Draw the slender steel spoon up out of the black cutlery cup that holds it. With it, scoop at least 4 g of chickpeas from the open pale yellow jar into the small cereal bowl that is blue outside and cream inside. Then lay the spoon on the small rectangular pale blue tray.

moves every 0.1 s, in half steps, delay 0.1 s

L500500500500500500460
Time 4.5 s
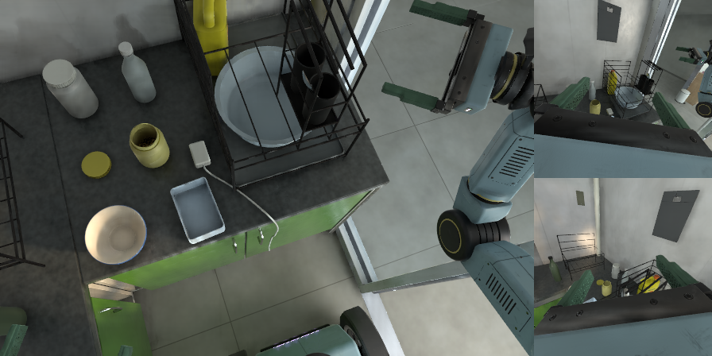C570 R548610344407507536532467589110e601673291 L448619249518506598598504482110e448687174

L509504515498506502460
L522512535492516504460
L537518558488528507460
L548526579483536511471
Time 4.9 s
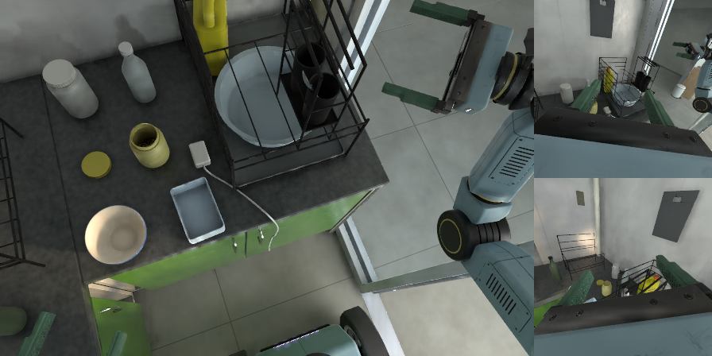C570 R548610344407507536532467589110e601673291 L451621254526510596596505474068e446685174

L555530589481538513500
L559530591481538513500
L559530589483536513500e457442562
L557530589483534513500e469450580
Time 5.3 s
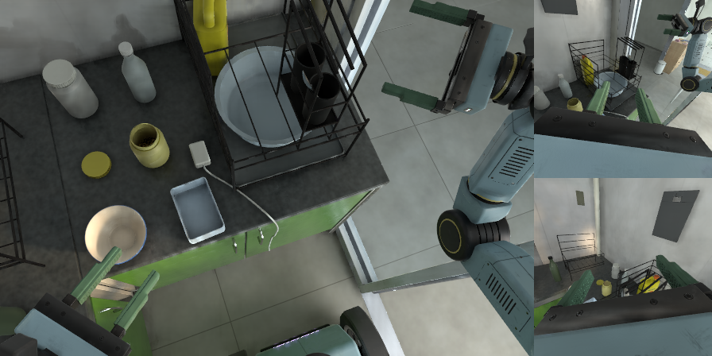C570 R548610344407507536532467589110e601673291 L463627273549526583585508447046e436674181

L555530591485532513500e485462597
L555528591487530513500e502474608
L557528591489528513500
L557526591491524514500
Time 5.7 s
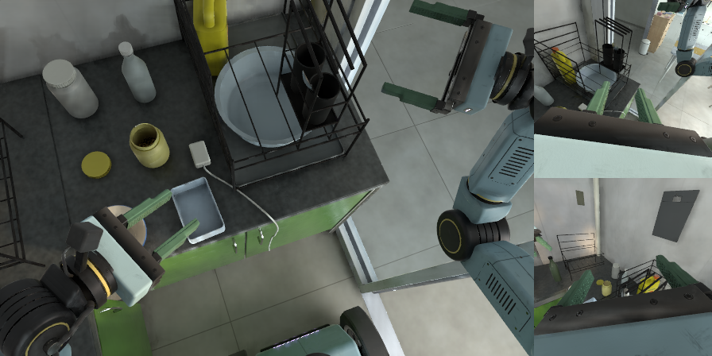C570 R548610344407507536532467589110e601673291 L474633293564540566569509428046e432666201

L557528589493522514500
L557528589495520514500
L559526591495516514500
L559526591497514514500
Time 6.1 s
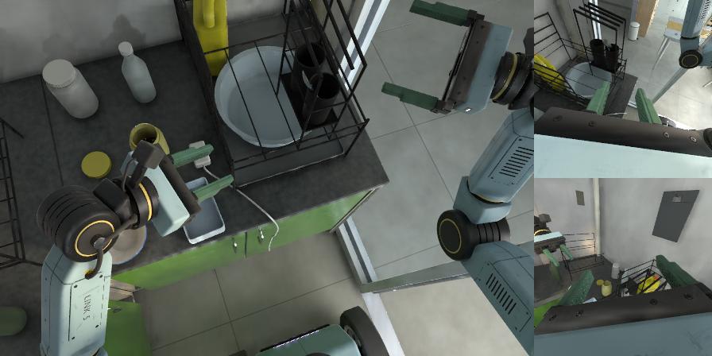C570 R548610344407507536532467589110e601673291 L486639312569550553555511417046e439662224

L559526591499514514500
L559526591501512514500
L559526593503508514500
L559526593505506514500
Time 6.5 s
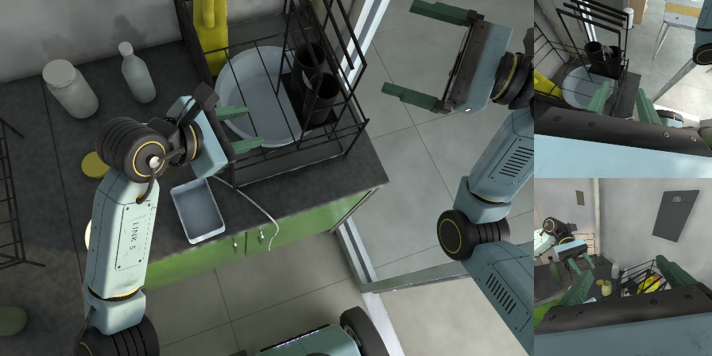C570 R548610344407507536532467589110e601673291 L499645331568557545546515412046e451655242

L561526594505504514500
L561524594507502514500
L555522583507502512500
L544518567507500510500
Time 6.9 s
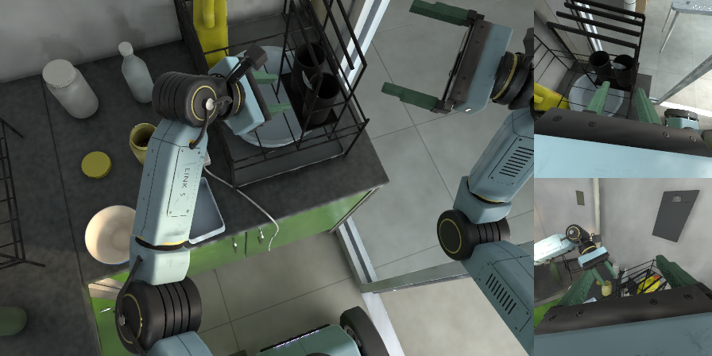C570 R548610344407507536532467589110e601673291 L511651351564562545541522412046e466647256

L528510542506500506500
hold
hold
hold
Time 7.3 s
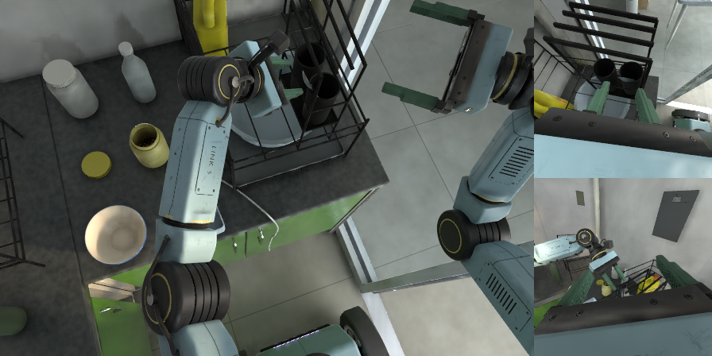C570 R548610344407507536532467589110e601673291 L516653358562564547539526412046e476641261

L502502502502500498496
L506504504502500492500
L510508505503502482500
L514514505506504472500
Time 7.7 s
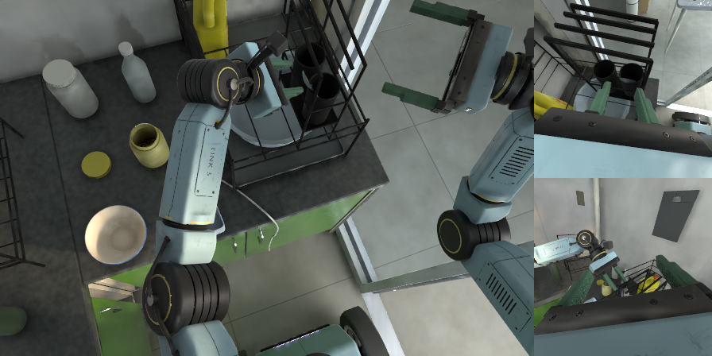C570 R548610344407507536532467589110e601673291 L517653358564560547541526412042e476642261

L518520509508506468500
L521520513505504474500
L527518516503502482500
L527516516503502490500
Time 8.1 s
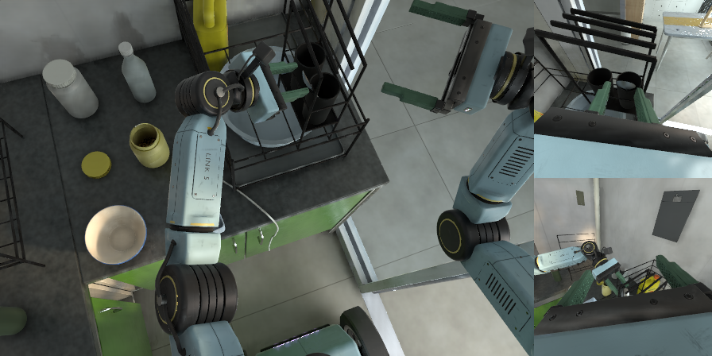C570 R548610344407507536532467589110e601673291 L520657361576544547542521412042e479647261

L525514515
L521512513
L517510511
L510504507
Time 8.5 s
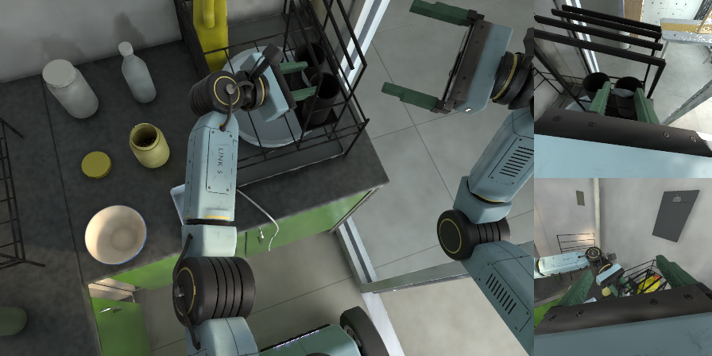C570 R548610344407507536532467589110e601673291 L526661364578542547542521412042e485645263

hold
L500500500
L500500500500500500460
L500500500500500500460
L500500500500500500461
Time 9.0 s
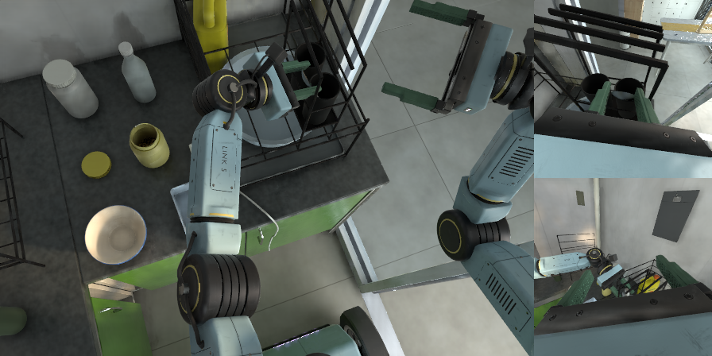C570 R548610344407507536532467589110e601673291 L526661364578542547542521412039e487643264

L500500500
hold
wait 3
R488514491510498497460 L494484498
R475528481520496493460 L486468495
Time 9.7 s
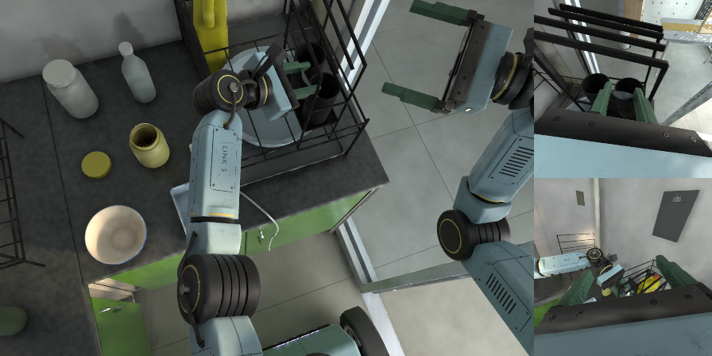C570 R548610344407507536531466589110e601673291 L526661364578542547542521412038e487643264

R462544470531492492460 L478450493
R456552463541490490460 L472438490
R454558463543488490460 L473432488
R454556463543488490466 L473434488
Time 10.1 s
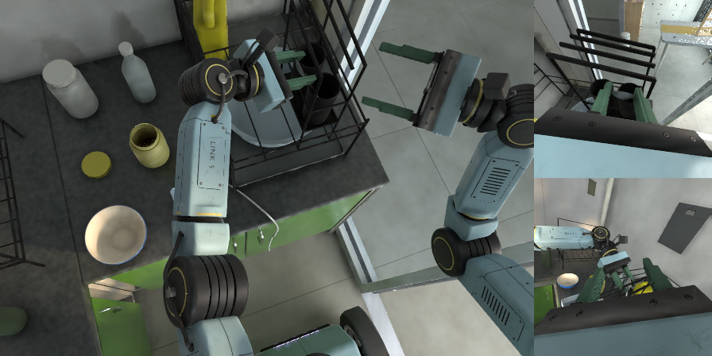C570 R540620338405505532523443579060e601681285 L522649362577542547542521412038e483641263

R456556463543486488500 L472432490
R460554466543484488500 L470434490
R464554468541484490500 L467438488
R464554468541482490500 L461448484498500500500e482478493
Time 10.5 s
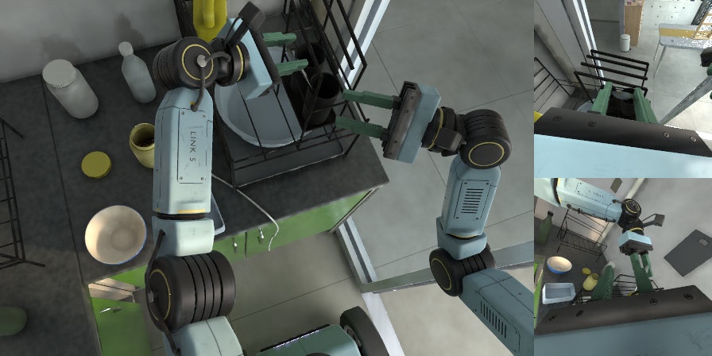C570 R531632330403504523510420559033e603689277 L516635360578542547542521412038e478634263

R464552468541480490500 L452474471494502496500e473504488
R466552470541480490500 L450508457487504489500
R467552472541480490500 L457548440477508483500
R469550472541480490500 L468578426471510478500
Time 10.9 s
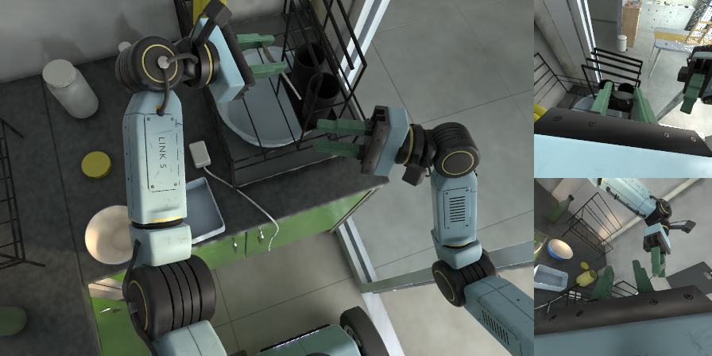C570 R523644324401506510498405532033e605693273 L506632353581541543542513410038e472634260

R473550474539478490500 L474590422469510476500
R475550477539478490500 L476592421471508478500
R477548477539478490500 L478592423475508481500
R477546477539476490500 L478594423477506483500
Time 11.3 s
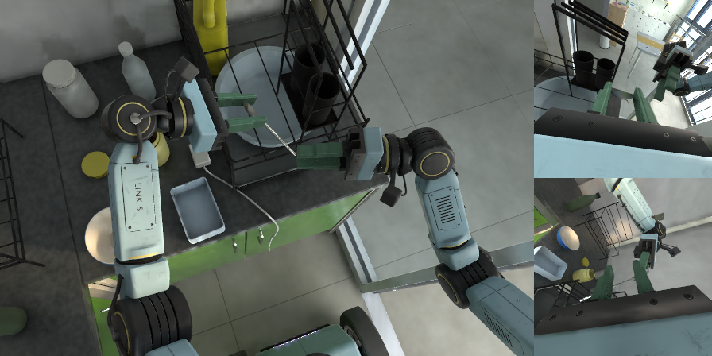C570 R517654318401512497488401503033e607694272 L500651336589535530536487408038e463654251

R477548479539476490500 L478594425477506485500
R479548479539476490500 L478594427479504485500
R483546479539476490500 L480596427483502487500
R483546481537476490500 L480592431486502491500e492560435
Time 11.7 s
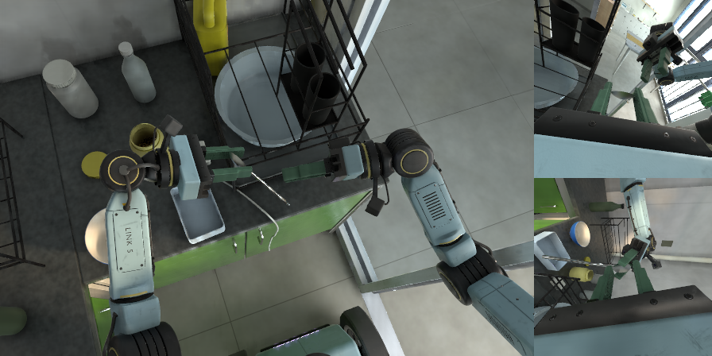C570 R512664314404522485483406472033e608692274 L495671321593529523531469410038e457670238

R485546483537476490500 L481576443488502493500e497546448
R485544485537474488500 L488558457492500496500
R487544487537474488500 L493532478496500500500
R489544485537474490500 L498510492
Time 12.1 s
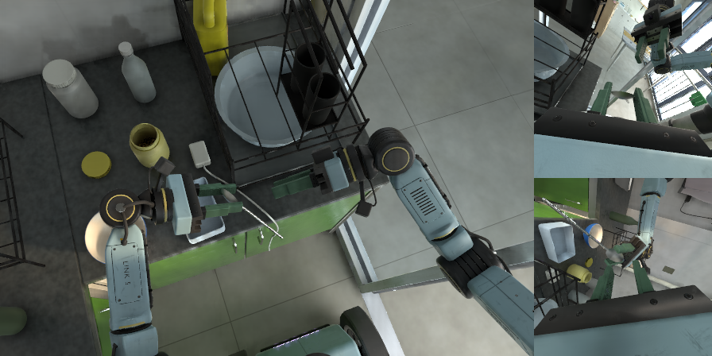C570 R509674310410535475484419444033e607690277 L492686309594526521530462413038e456681226

R491544487537476490500
R491544489537476488500
R491542489537474488500
R492540492535474490500
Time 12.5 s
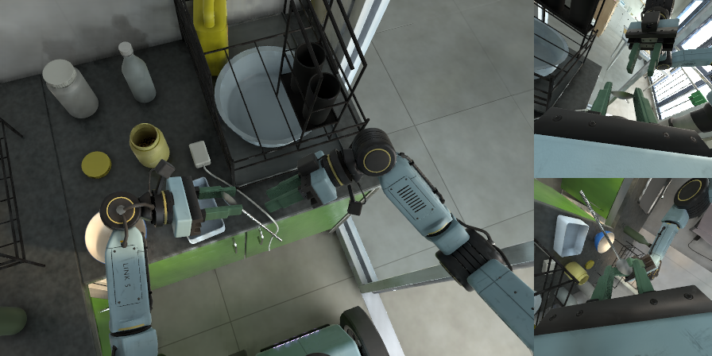C570 R507684307418549470491438422033e606687281 L492686309594527520530461413038e456681225

R494532494531480492500
R496524496522486493500
R498514498512492497500 L500500500
hold
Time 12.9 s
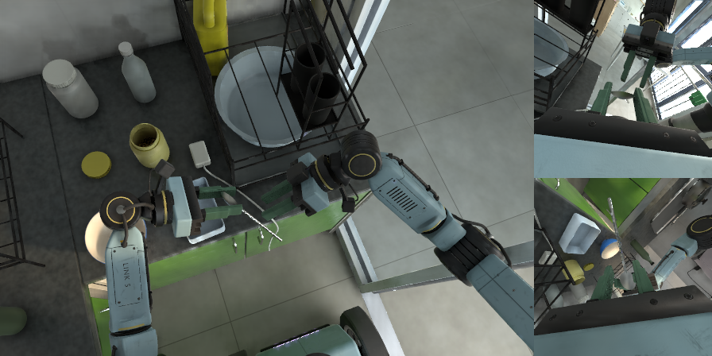C570 R506690306426560470500455411033e604684283 L492686309594527520530461413038e456681225

hold
hold
R490510493498502498500
R479520487
R467530482496502498500
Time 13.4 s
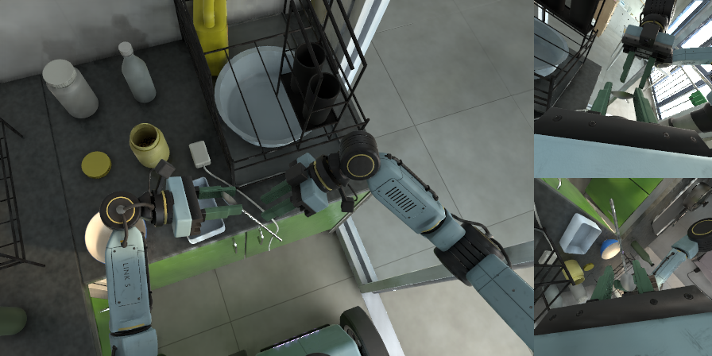C570 R505691306426560470500455410033e603684283 L492686309594527520530461413038e456681225

R463536480496504498500
R469532482496504498500
R479520489
R488508495
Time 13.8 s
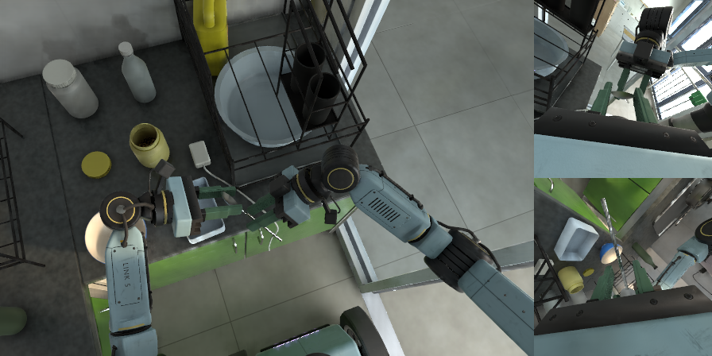C570 R498698302426561470497453412033e599686280 L491686309594527520530461413038e456681225

R496502498
hold
R500500500500500500466
R500500500
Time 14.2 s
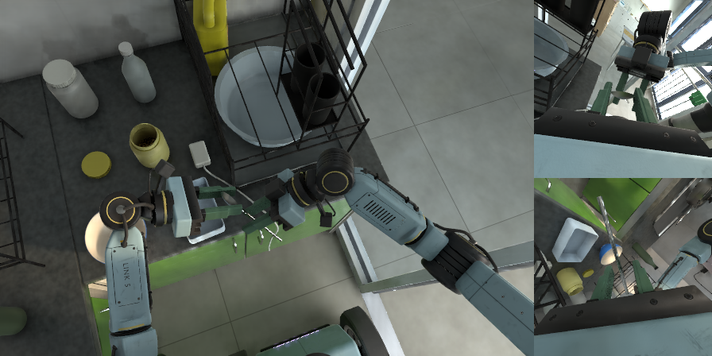C570 R496699301426561470497453412033e598686279 L491686309594527520530461413038e456681225

R500500500
hold
hold
hold
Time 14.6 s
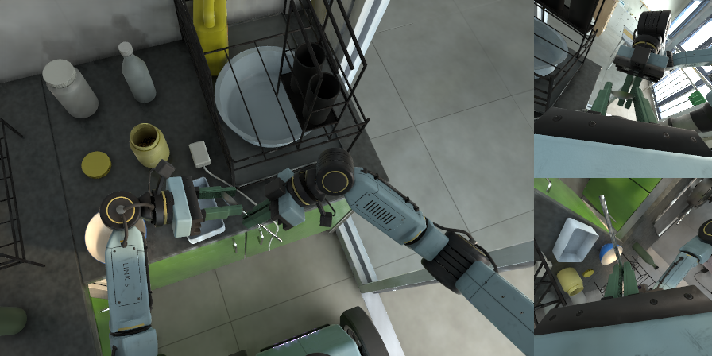C570 R496699301426561470497453412004e598686279 L492686309594527520529461413038e456681225

hold
hold
L500500502500500500518
hold
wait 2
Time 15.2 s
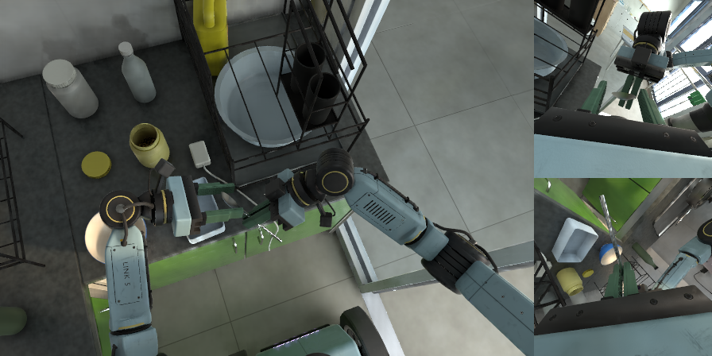C570 R496699301426561470497453412004e598686279 L491686309594527520529461413056e456681226

L496496500
L490488501
L482478503
L476470505
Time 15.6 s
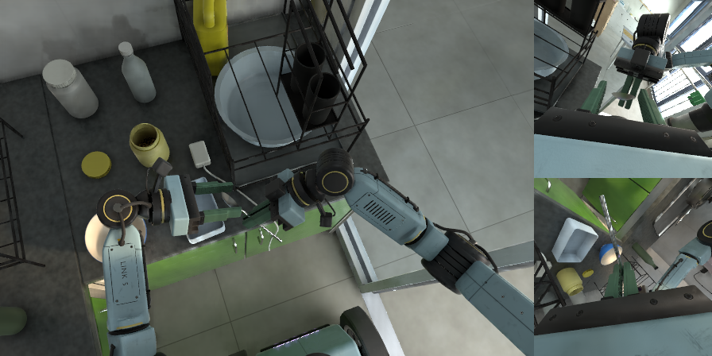C570 R496699301426561470497453412004e598686279 L490685309594527520529461413056e455680226

L472464504
L472464504
R500500500496504500500 L482474501496492502476
R500500500488510497500 L500494492488482505500
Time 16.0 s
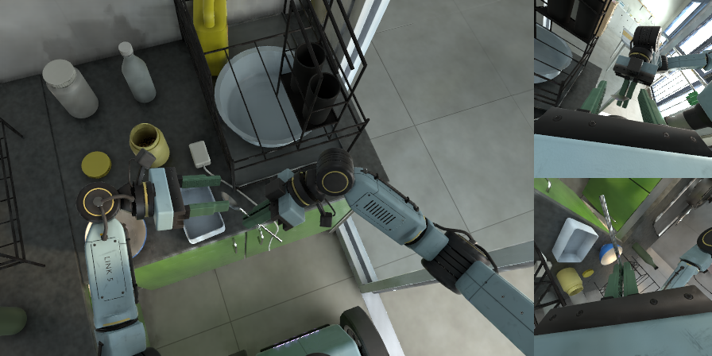C570 R496699301426561470497452412004e598686279 L484677310594527520530461413056e453676228

R500500500480516493500 L517510479475470511500
R500500500473522488500 L528516469467460512500
R500498500469526486500 L532518464463456514500
R500498500467528486500 L532518462463454514500e478510435
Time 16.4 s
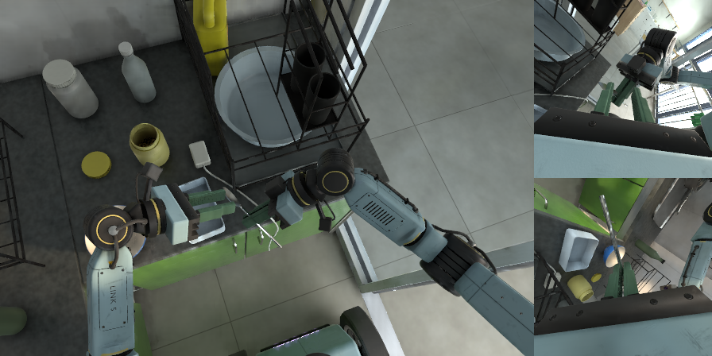C570 R496699301426560470482439423004e597687278 L488679306585540536553449432032e448680217

R500500500467528488500 L530516460463454514500e479502447
R500500500467526488500 L528516458461454514500e480494461
R500500500469526486500 L529516456461454516500e483490477
R500500500469526486500 L529514454461454516500
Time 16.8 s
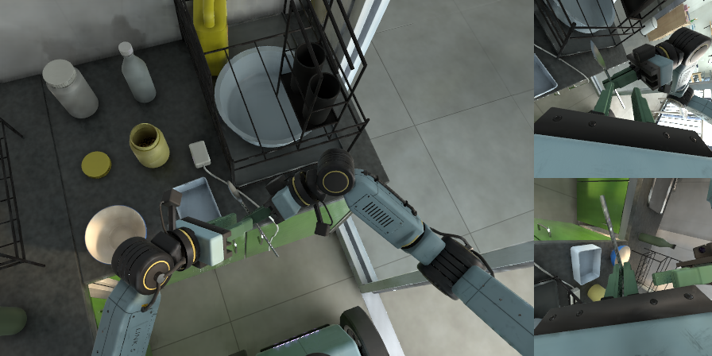C570 R496699301426560470462425445004e596688277 L495683297564560547576442470032e444681205

R500500500467526486500e489506487 L529512450461452514500
R500500500467528486500 L527512447461452514500
R498500500471524488500 L525510449463458514500
R500500502476520491500 L520508457469466512500
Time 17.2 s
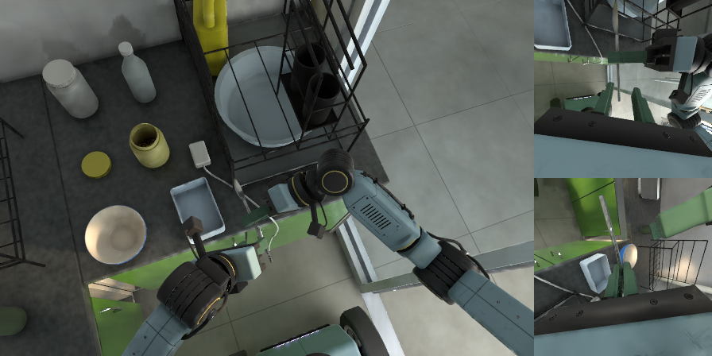C570 R496699301426560470446420474004e594689275 L501686286540580545585449514032e442679206

R500500502482514493500 L514506471480476507500
L507502486490488503500
hold
hold
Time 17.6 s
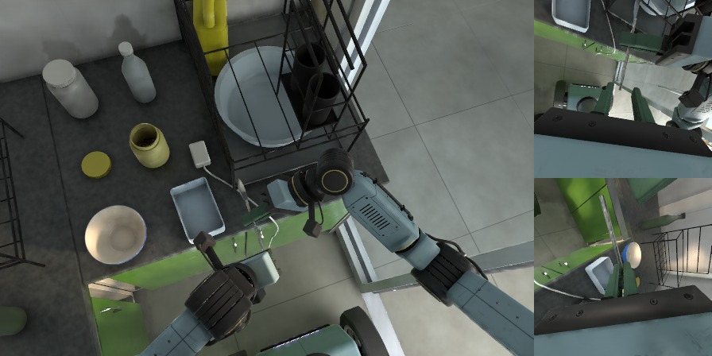C570 R496699301426560470441421486004e593689274 L503687281530587540584456532032e445679211

hold
L504514506
L509530513
L513546521
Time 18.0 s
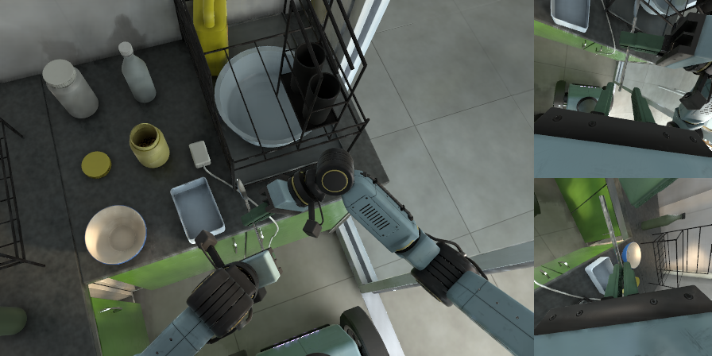C570 R496699301426560470441420486004e593689274 L504689282530587540584457532032e445679211

L517552523
L515544519
L509532513
L504516506
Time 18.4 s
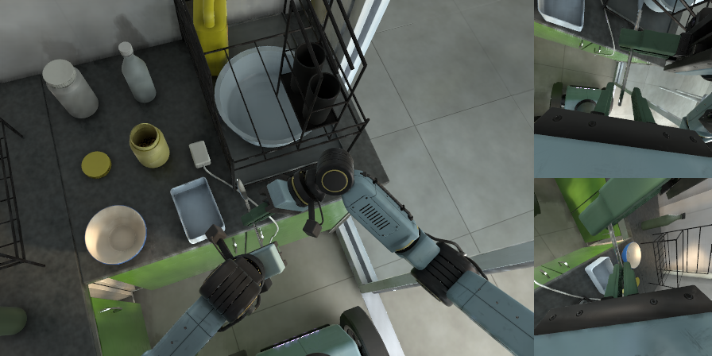C570 R496699301426560470441420486004e593689274 L507699286530587540584457532032e449683211

hold
hold
L502500500500500498468
hold
L500500500500500500500
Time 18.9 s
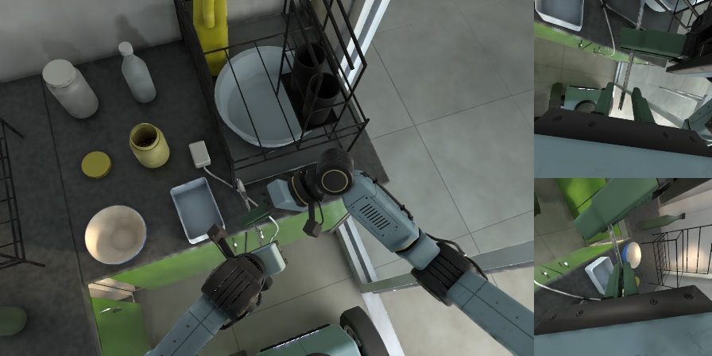C570 R496699301426560470441420486004e593689274 L507700287530587540584456532029e449684211

hold
hold
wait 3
R500500498500500500531
hold
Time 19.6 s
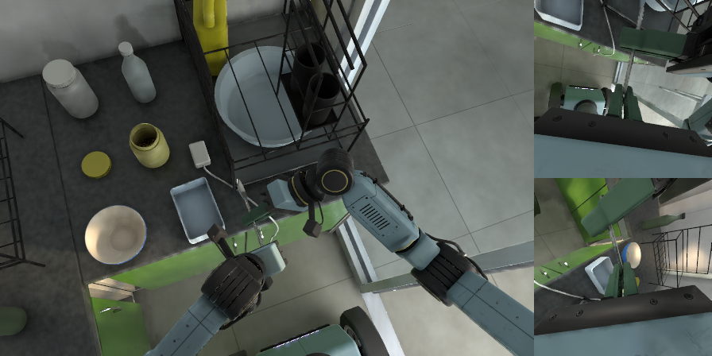C570 R496699301426560470441420486004e593689274 L507700287530587540584456532005e449684211

hold
R500500500
hold
hold
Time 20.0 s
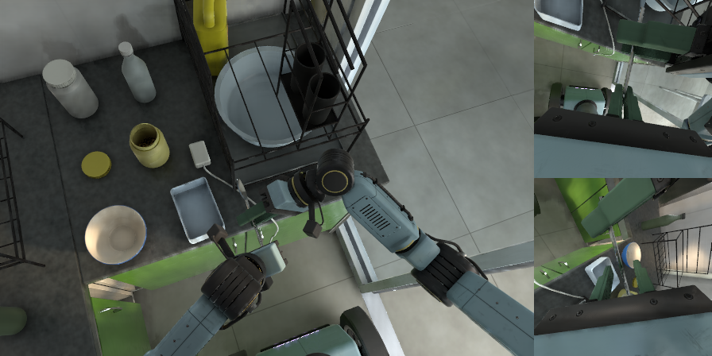C570 R496699301426560470441420486035e593689274 L507700287530587540584456532005e449684211

R506496502
R516488507
R527478512
R537470516
R543466518 L491496510502496496500
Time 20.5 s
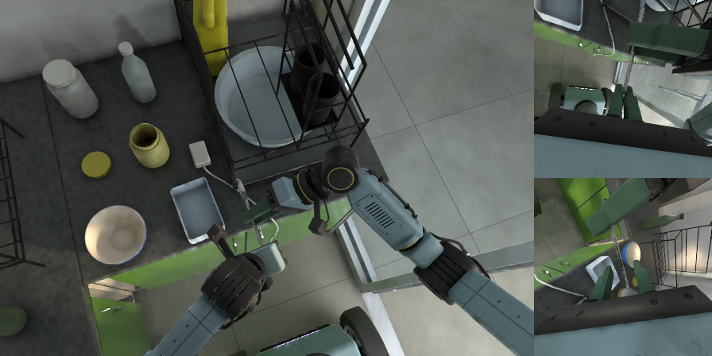C570 R499696302426560470441420486035e595689275 L507700287530587540584456532005e449684211

R545464519 L476492527507490486500
R539468516 L457486546509482476500
R531474512 L444478563514474469500
R520484509 L438470575518470465500
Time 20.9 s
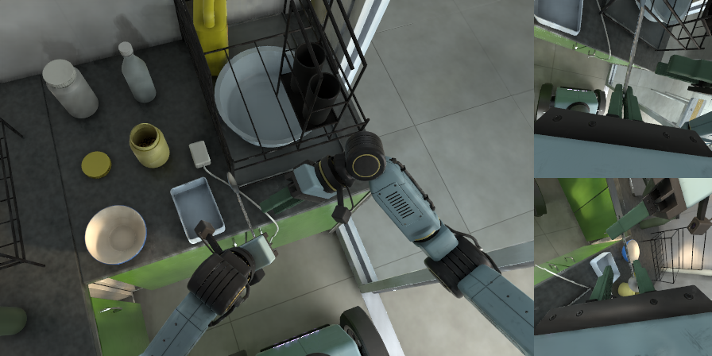C570 R509689306426560470441420486035e600688278 L502698292535582545577447536005e448684208

R510492505 L438468579518468463500
R502500500 L442464579520466465500
L444460579520466465500
L448456579520466465500
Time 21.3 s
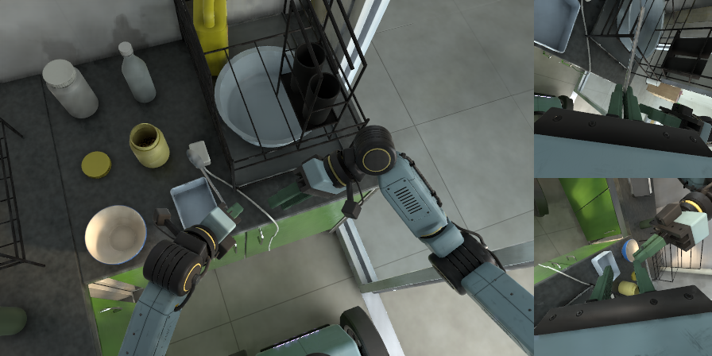C570 R511687307426560470441420486035e602687279 L489691308542564564550425543005e449686206

R500500500 L451454581520466465500
L456452580520464467500
L458448580522464467500
L460444580522464469500
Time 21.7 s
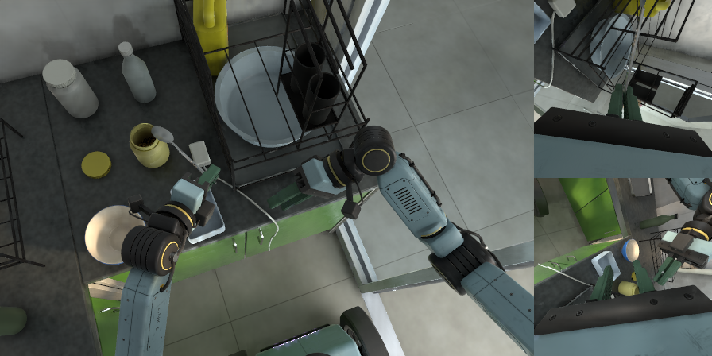C570 R511687307426560470441420486035e602687279 L478682325538543582518410539005e455689212

L463442580522464469500
L468440578522464469500
L470436578522462469500
L474440571520466473500
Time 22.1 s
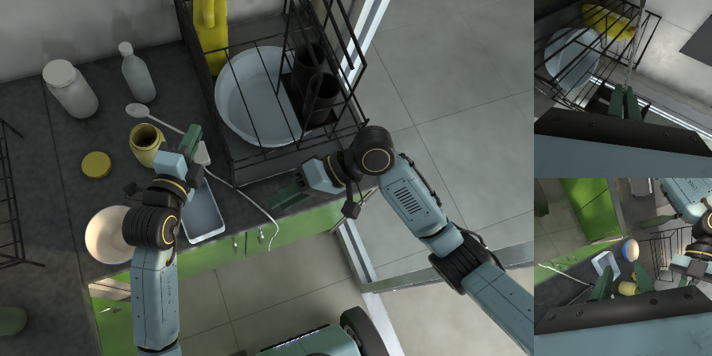C570 R511687307426560470441420486035e602687279 L470670342522522595487404525005e465690222

L481450555515472479500
L490468536509482486500
L497484516504490494500
hold
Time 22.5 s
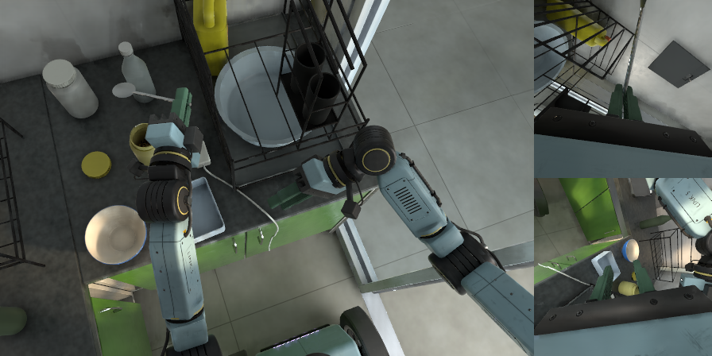C570 R511687307426560470441420486035e602687279 L466660354505509599468406511005e476688233

hold
hold
R500506500 L502506500
R500516500e500516500 L502516500e498516500
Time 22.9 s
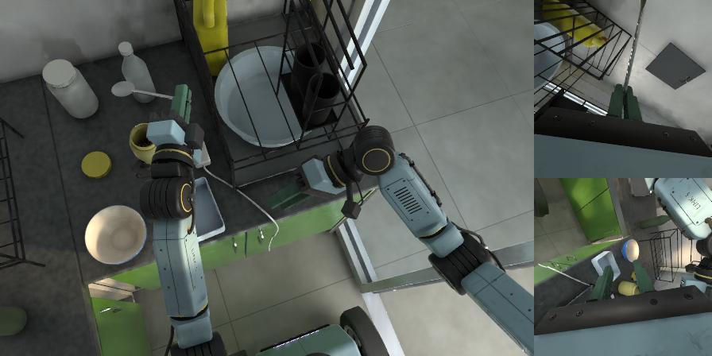C570 R511687307426560470441420486035e602687279 L466660354504509600467406509005e478688234

R500530500e500532500 L500528500e496530500
R500540500e500542500 L500540500e498540500
R500548500e500544498 L500546500e500544498
R500554500e502546496 L500554500e500546496
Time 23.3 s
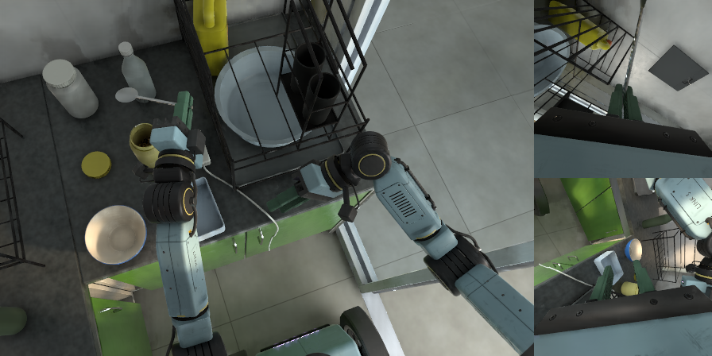C570 R511694307426560470441420486035e602693279 L466667354504509600467406510005e477694234

R500548500e500544498 L500548500e500544498
R500542500e500542500 L500542500e500542500
R500540500e500540500 L500540500e500542500
R500538500e500540502 L500538500e500540500
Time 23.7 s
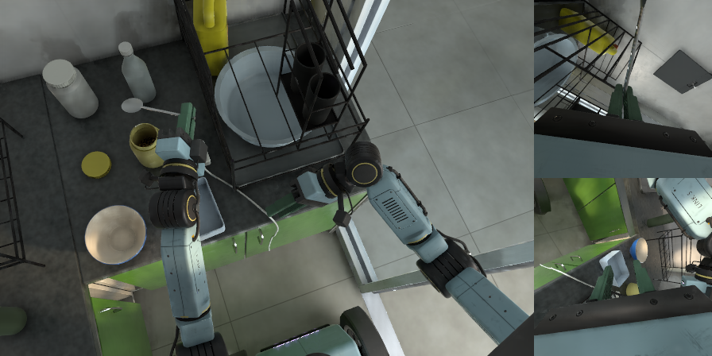C570 R511705307426560470441420486035e602703278 L466677354504509600467406510005e478703233

R500538500e500540502 L500540500e500540500
R500542500e500542500 L500542500e500542500
R500544500e500542500 L500544500e500542500
R500542500e500542500 L500542500e500542500
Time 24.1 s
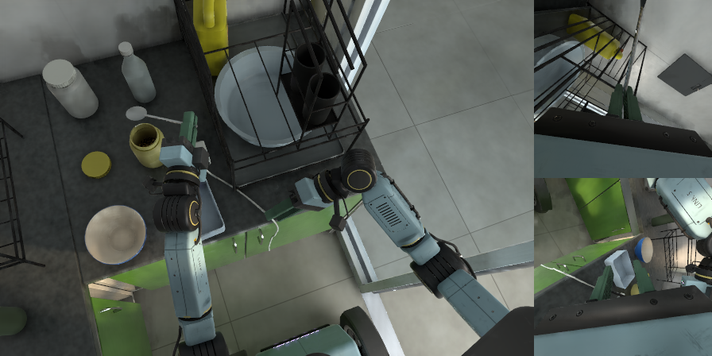C570 R511713307426560470441420486035e602712278 L466686354504509600467406510005e478712233

R500540500e498540500 L500540500e500542500
R500540500e500542500 L500540500e500542500
R500540500e500542500 L500540500e500542500
R500540500e500542500 L500540500e500542500
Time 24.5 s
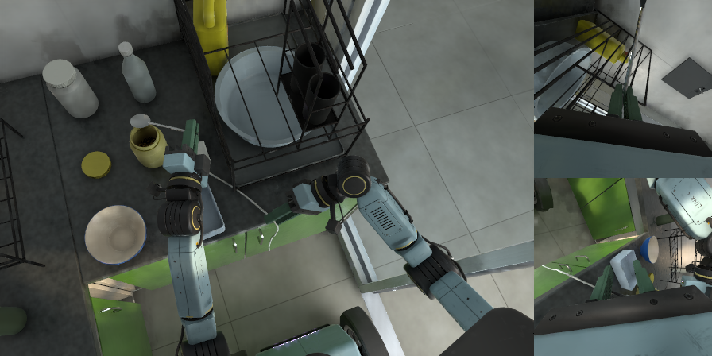C570 R511722307426560470441420486035e602721278 L466695354504509600467406510005e478721233

R500542500e500542500 L500540500e500542500
R500538500e500540502 L500538500e500540502
R500528500e498536504 L500528500e500538504
R500514500e498522504 L500514500e498522504
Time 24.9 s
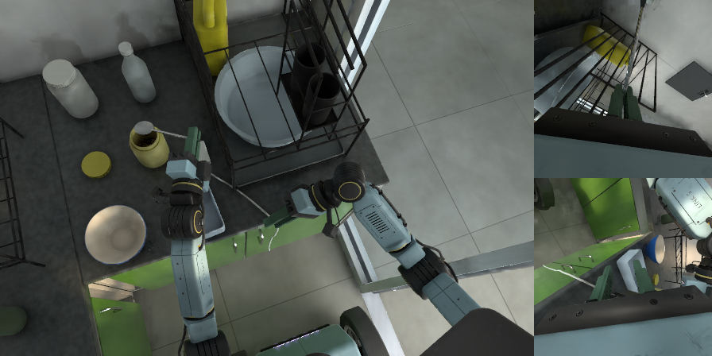C570 R511731307426560470441420486035e602730278 L466703354504509600467406510005e478730233

Le498508502
hold
hold
hold
L492498504497500490500
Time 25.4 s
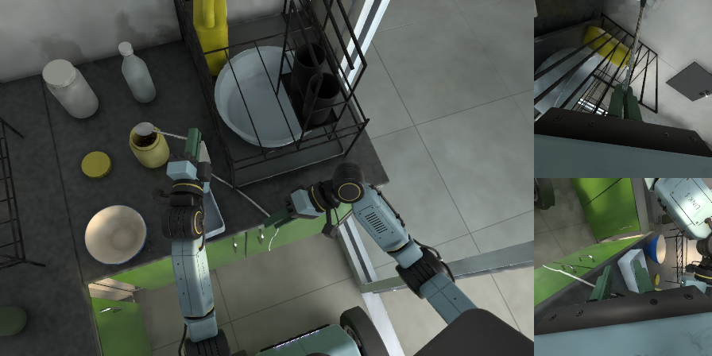C570 R511731307426560470441420486035e602732279 L466704354504509600467406510005e477733234

L482494507493500480500
L471488512488502469500
L467486514484502461500
L463484516482500459500
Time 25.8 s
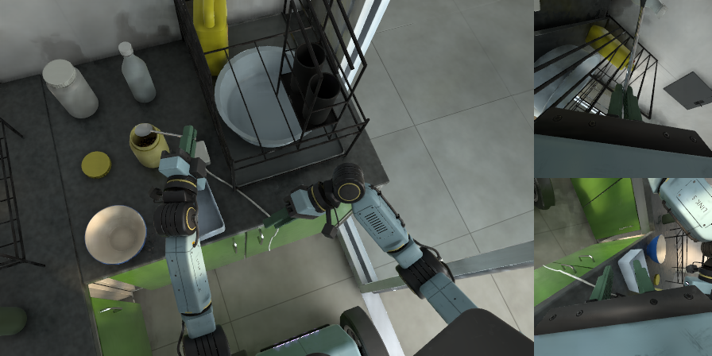C570 R511732307426560470441420486035e602732279 L462703356506513599455412514005e476730237

L461486516482500459500
L459490516482500459500
L457494518482498459500
L455500518482498459500
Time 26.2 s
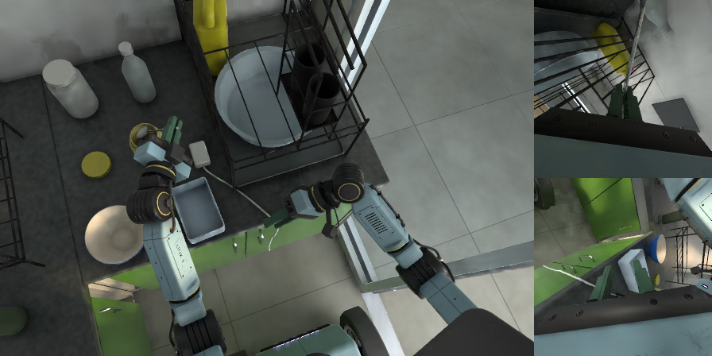C570 R511732307426560470441420486035e602732279 L454700359512523597430433525005e473721244

L455508518482500461500
L457524518486500465500
L461540516488500471500
L469552510491500479500
